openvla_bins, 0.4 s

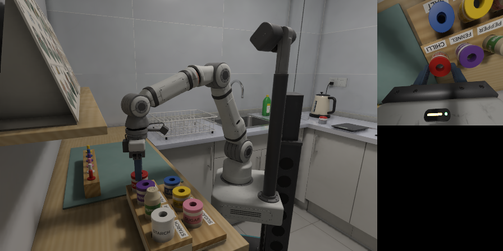R -165 155 723, -1 97 23, 19 23 -95, 53. Base. Camera 435, 0 -97 -24

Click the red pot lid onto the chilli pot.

128 112 124 128 128 128 100 128 128 128
